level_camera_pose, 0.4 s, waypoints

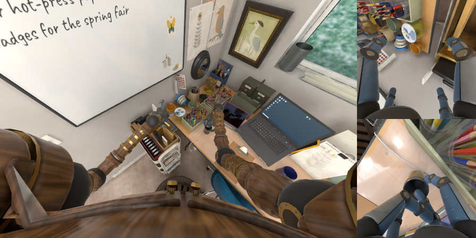R 295 1026 557, -6 100 -4, 76 7 65, 0, tips 0 34 119, 42 0 186, 0 4 169, -44 0 187. L -120 830 577, 14 71 69, 9 69 -72, 195, tips 0 110 179, 110 0 179, 0 -110 179, -110 0 179. Camera 1115, 0 84 54, 100 0 0
R574756389494600496576507565000t500500500i500500500m500500500r500500500 L470707394514571569509569428195t500500500i500500500m500500500r500500500

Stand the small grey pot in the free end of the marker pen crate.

R574755389495600495576507565000t500501502i492500499m500491494r509499499 L470708394
